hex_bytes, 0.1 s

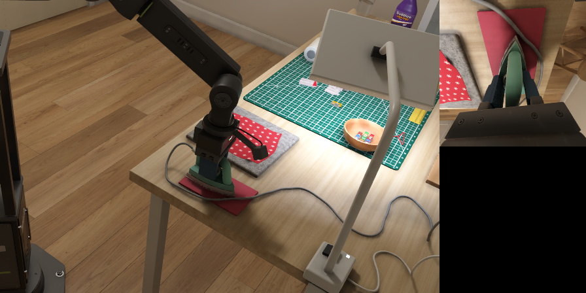R 87 668 809, 0 100 0, -41 0 -91, 37. Camera 717, 9 60 79, 99 -15 0

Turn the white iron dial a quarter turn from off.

800800800800800800B32
